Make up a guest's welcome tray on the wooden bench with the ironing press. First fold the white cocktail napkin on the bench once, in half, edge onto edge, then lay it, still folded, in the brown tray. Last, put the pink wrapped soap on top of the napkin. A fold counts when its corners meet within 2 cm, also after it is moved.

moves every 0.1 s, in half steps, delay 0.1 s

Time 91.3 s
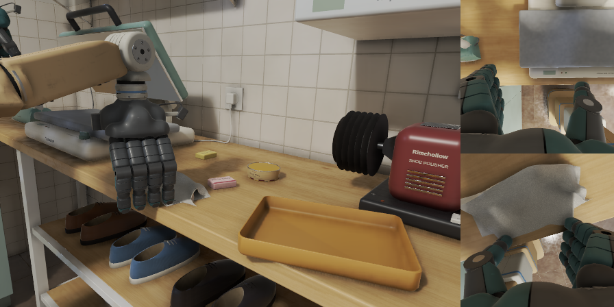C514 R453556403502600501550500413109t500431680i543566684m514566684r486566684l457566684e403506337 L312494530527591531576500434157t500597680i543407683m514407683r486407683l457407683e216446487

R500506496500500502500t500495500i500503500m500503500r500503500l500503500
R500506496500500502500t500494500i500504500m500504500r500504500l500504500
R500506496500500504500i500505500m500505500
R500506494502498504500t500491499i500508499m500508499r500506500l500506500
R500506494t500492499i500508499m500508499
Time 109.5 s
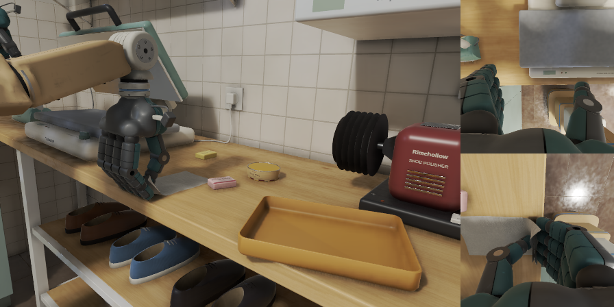C514 R453555406501600500435500424001t500481681i543508684m514508684r486508684l457508684e404506341 L312494530527591531576500434157t500597680i543407683m514407683r486407683l457407683e216445487

Rt500509497i500497498m500497498r500497498l500497498
Rt500512497i500496498m500496498r500496498l500496498
Rt500511496i500496498m500496498r500496498l500496498
hold
hold
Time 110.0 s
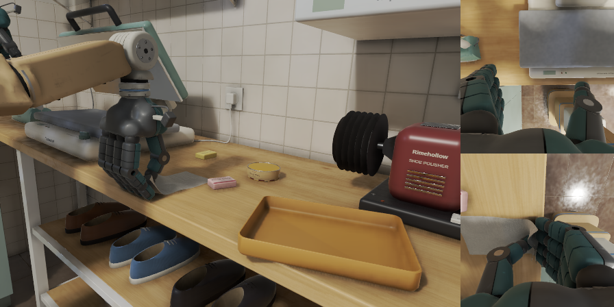C514 R453555406501600500435500424000t500482680i543507684m514507684r486507684l457507684e404506341 L312494531527591531576500434157t500597680i543407683m514407683r486407683l457407683e216446487

R500498498502500500500
R500492498502500498500
R502482500504500496500t500509497
R504472502506500494500
R508464505509500493500
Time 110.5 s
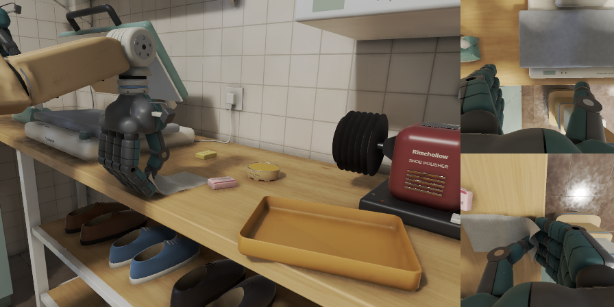C514 R454552407503600503435504424000t500484680i543506683m514506683r486506683l457506683e404505339 L312494531527591531576500434157t500597680i543407683m514407683r486407683l457407683e216445487

R510462507511500493500
R511460507509500493500
R511456509509500493500
R513454511509500493500
R515452511511500493500
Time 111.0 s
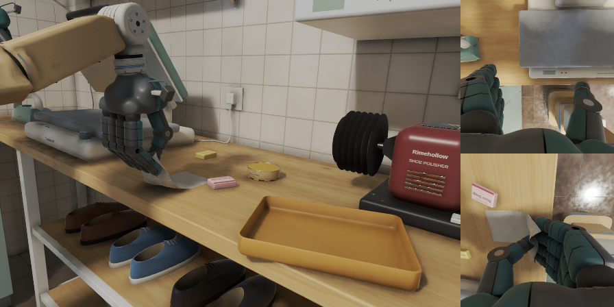C514 R456542409510599510435514425000t500484680i543506683m514506683r486506683l457506683e407504337 L312494530527591531576500434157t500597680i543407683m514407683r486407683l457407683e216445487

R515452511511500493500
R515454511509500493500
R511466507506500494500
R508478503
R504488500502500498500
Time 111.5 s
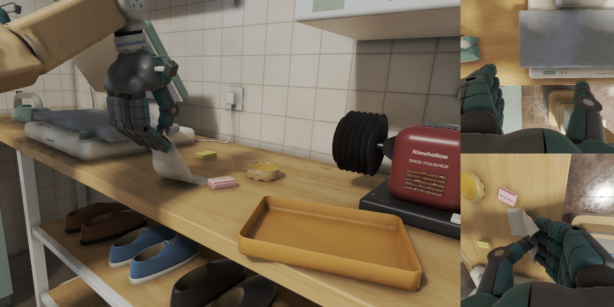C514 R460531413516597517436523427000t500484680i543506683m514506683r486506683l457506683e413500334 L312494530527591531576500434157t500597680i543407683m514407683r486407683l457407683e216445487

hold
hold
hold
R500494498502500500500
R502486500
R508474503502502498500
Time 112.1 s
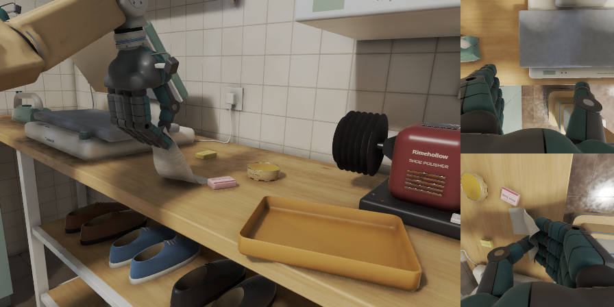C514 R461530413516597519436525427000t500484680i543506683m514506683r486506683l457506683e413500334 L312494530527591531576500434157t500597680i543407683m514407683r486407683l457407683e216445487

R511464507504502496500
R511456511506504494500
R511450511506504494500
R515444511506504494500
R519440512507506492500
